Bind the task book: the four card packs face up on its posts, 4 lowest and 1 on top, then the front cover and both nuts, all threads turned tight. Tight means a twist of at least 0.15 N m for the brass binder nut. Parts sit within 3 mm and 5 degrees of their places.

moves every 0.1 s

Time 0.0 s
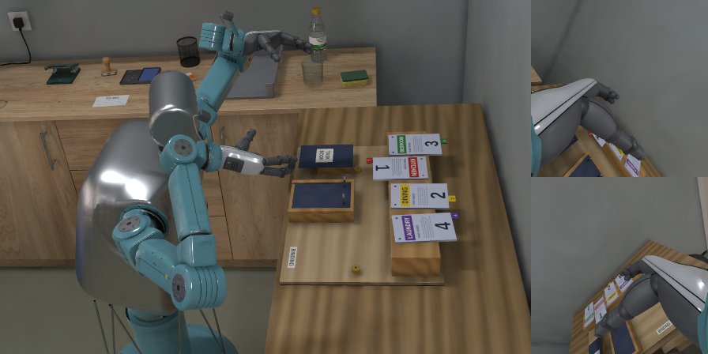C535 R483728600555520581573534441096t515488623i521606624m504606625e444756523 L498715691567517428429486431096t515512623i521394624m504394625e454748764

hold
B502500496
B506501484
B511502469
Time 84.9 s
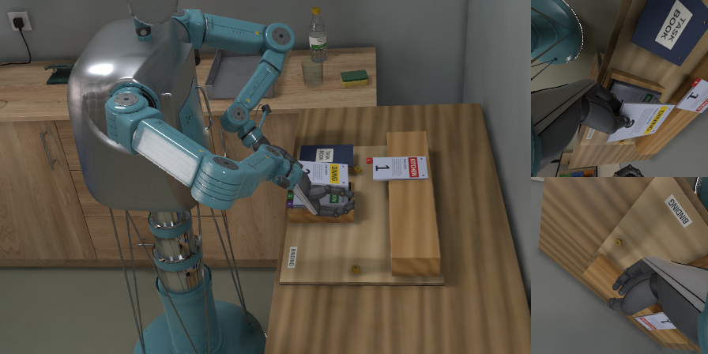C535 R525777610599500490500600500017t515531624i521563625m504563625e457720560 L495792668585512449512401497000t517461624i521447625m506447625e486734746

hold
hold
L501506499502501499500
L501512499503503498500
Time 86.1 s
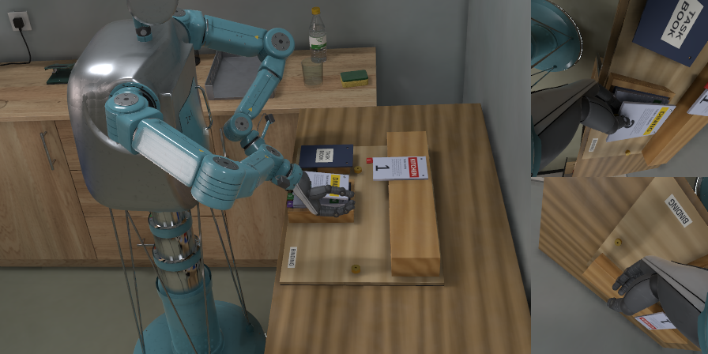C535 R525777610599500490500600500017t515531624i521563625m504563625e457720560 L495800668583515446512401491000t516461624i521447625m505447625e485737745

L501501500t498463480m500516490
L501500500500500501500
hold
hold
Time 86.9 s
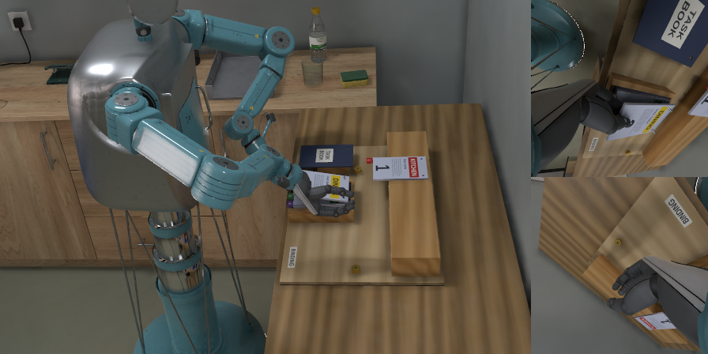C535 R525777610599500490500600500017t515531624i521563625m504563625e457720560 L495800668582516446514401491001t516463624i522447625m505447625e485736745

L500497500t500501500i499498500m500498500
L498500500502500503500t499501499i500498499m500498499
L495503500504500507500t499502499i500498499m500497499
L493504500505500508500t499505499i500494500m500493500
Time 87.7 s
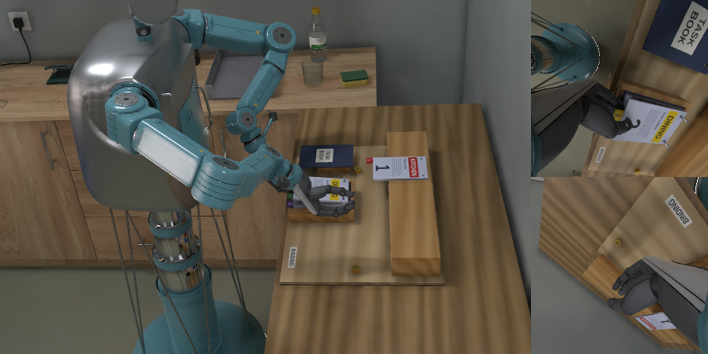C535 R526777610599500490500600500017t515531624i521563625m504563625e457720560 L491802668578537449531407480017t515469624i521436625m504438625e487732742

L494503501505500508500t500499500i500502500
L492506501504500506500
L491508500503500503500
L488509501
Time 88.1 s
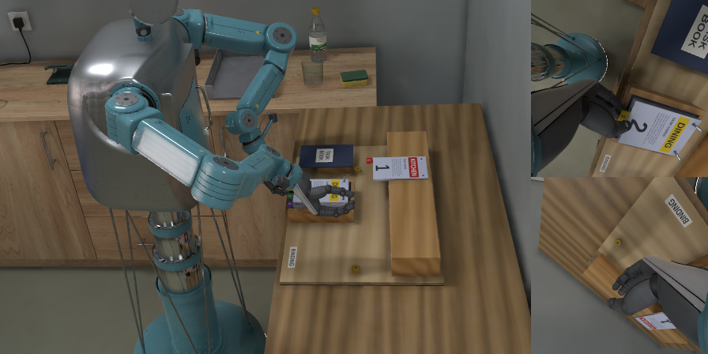C535 R526777610599500490500600500017t515531624i521563625m504563625e457720560 L488805668575545451538411475015t515468624i521438625m504438625e488732741

L486507502
L485503502500501501500i500501500
L486496502500502500500t500502500i500499500m500499500
L492483503500508500500
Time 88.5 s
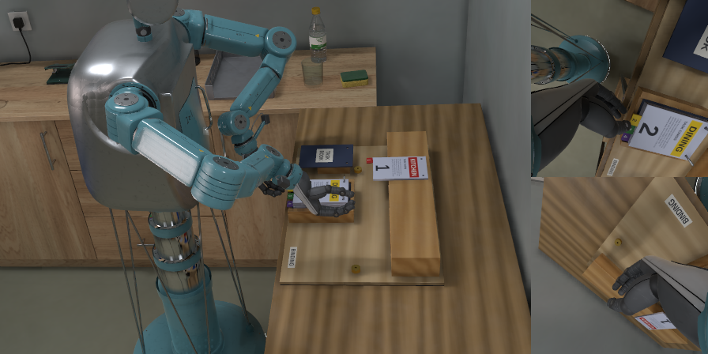C535 R526777610599500490500600500017t515531624i521563625m504563625e457720560 L481805669573546449537411474016t515469624i521438625m504438625e487734740

L501472503499512500500
L519471507498508498500
L536477510497501496500
L547486512497495495500
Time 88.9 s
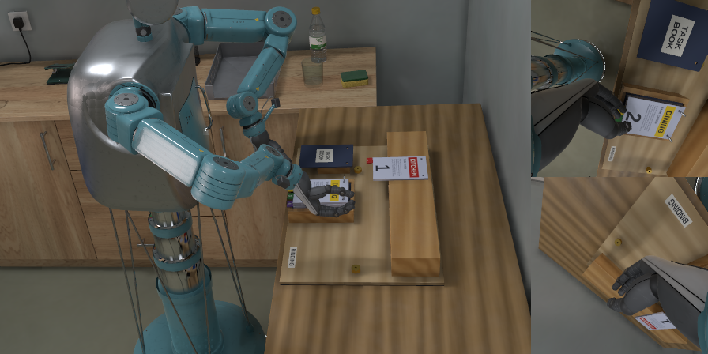C535 R525777610600500490500600500017t515531624i521563625m504563625e457720560 L489795672570542442533409473018t515470624i521437625m504437625e489723748

L551494513496493494500
L553499513496492494500
L553501514496492494500
L553501514496491493500
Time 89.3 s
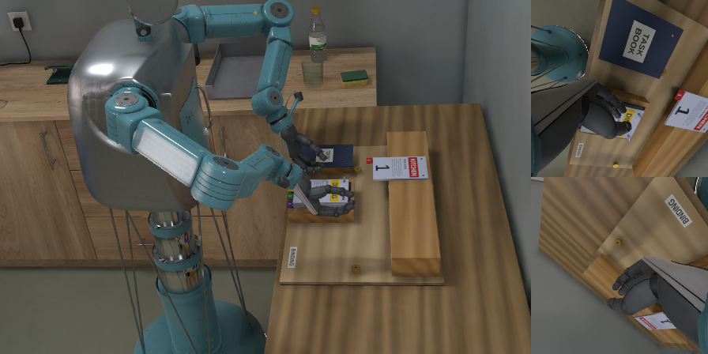C535 R525777610599500490500600500017t515531624i521563625m504563625e457720560 L514793678580532449527405482018t515470624i521437625m504437625e487720756

L552503514496491493500
L550505513496492494500
L546506512497494496500
L536505509498496497500
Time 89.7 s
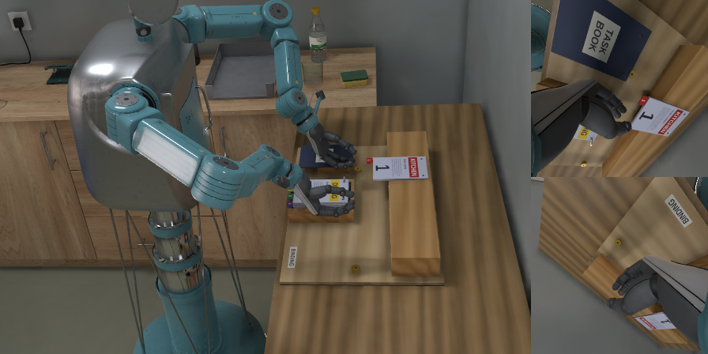C535 R526777610599500490500600500017t515531624i521563625m504563625e457720560 L532795684587524456521403489018t515470624i521437625m504437625e486722758

L524504506498497497500
L511503503
hold
L500500500
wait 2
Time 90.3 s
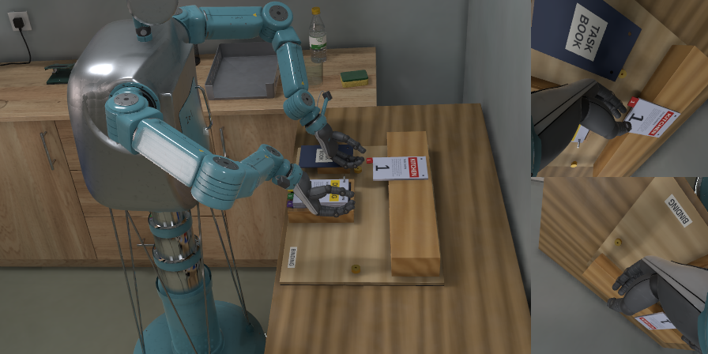C535 R526777610599500490500600500017t515531624i521563625m504563625e457720560 L539796685588521458519402491018t515470624i521437625m504437625e486723758

L501510499
L502519498
L504521497
L508517496
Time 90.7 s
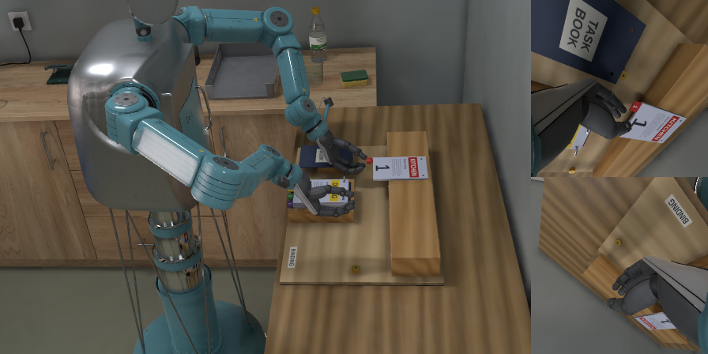C535 R526777610599500490500600500017t515531624i521563625m504563625e457720560 L540802685588521458519402491018t515470624i521437625m504437625e485727756

L511510494
L513503494
L514500493
L515500493
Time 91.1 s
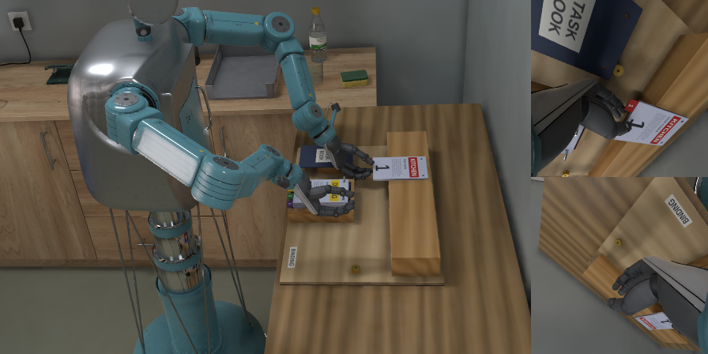C535 R526777610599500490500600500017t515531624i521563625m504563625e457720560 L545804682588521458519402491018t515470624i521437625m504437625e486729751

L514500493
L512500494
L507500496
hold
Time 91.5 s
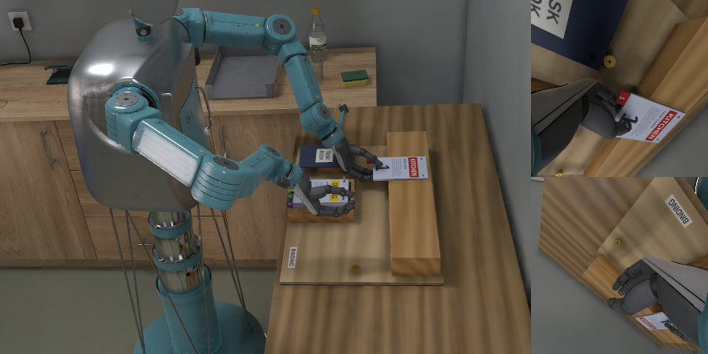C535 R526777610599500490500600500017t515531624i521563625m504563625e457720560 L550804680588521458519402491018t515470624i521437625m504437625e488728747

hold
Lt500498500i500503500m500502500
Lt500496500i500505500m500505500
Lt500496500
Lt500496500i500505500m500505500
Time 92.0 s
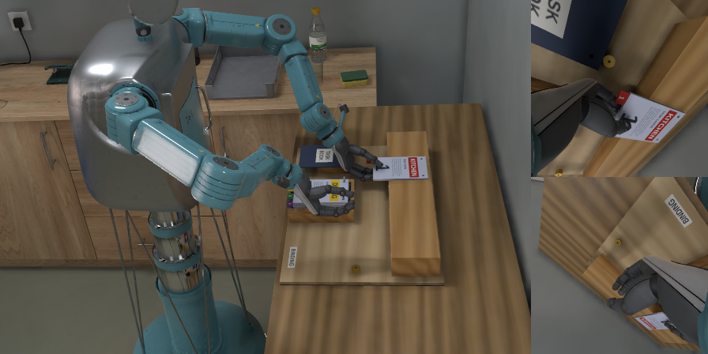C535 R526777610599500490500600500017t515531624i521563625m504563625e457720560 L550804680588521458519402491011t515467624i521441625m504441625e488728747

Lt500496500i500505500m500505500
Lt500496500i500505500m500505500
Lt500496500i500506500m500505500
Lt500499500i500502500m500501500
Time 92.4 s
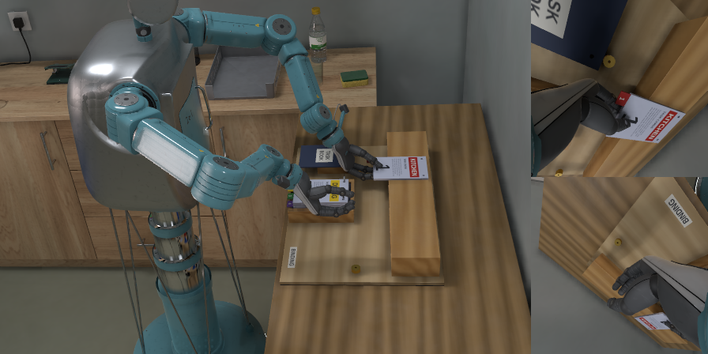C535 R526777610599500490500600500017t515531624i521563625m504563625e457720560 L550804680588521458519402491004t515464625i521445626m504445626e488728747

Lt502485494i499510495m500505497
Lt504470486i499519490m500509494
Lt506461477i498525485m501513492
Lt506463479
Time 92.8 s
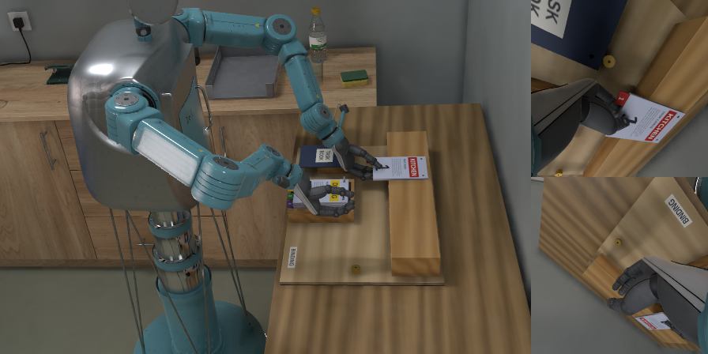C535 R526777610599500490500600500017t515531624i521563625m504563625e457720560 L550804680588521458519402491000t515461623i519447625m504446625e488728747

Li500526486m501514493
Lt505464480
Lm497514492
hold
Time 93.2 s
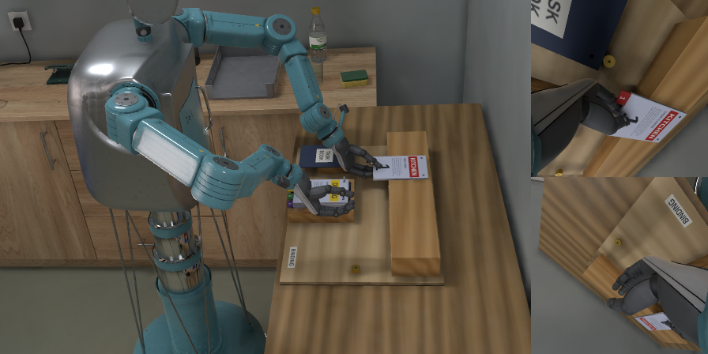C535 R526777610599500490500600500017t515531624i521563625m504563625e457720560 L550804680588521458519402491000t516461623i522447625m509446625e487728747

L500498500500500499500
L499494500499500496500
L497489501497500494500
L496486501496500493500
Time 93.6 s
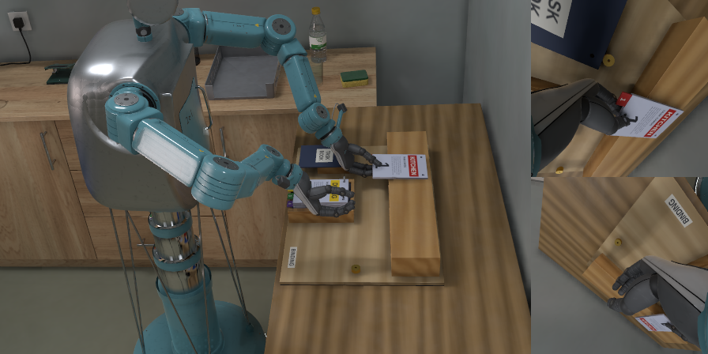C535 R526777610599500490500600500017t515531624i521563625m504563625e457720560 L549802680589516457514401493000t516461624i521447625m509447625e487729749

L493482500496500493500e497499513
L489476500497500492500e498496513
L480474497498500494500
L468479492499500498500
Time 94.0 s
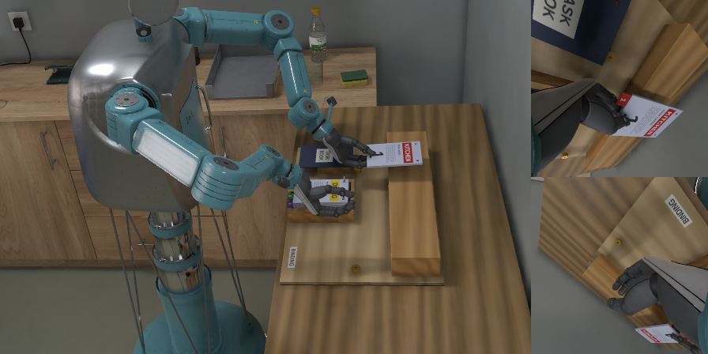C535 R526777610599500490500600500017t515531624i521563625m504563625e457720560 L544792679590505457505400497000t516461624i521447625m509447625e486728755

L459485488500500502500
L454492486501500503500t505463479i497524487m496515492
L451496484502500503500
L450499484502500504500
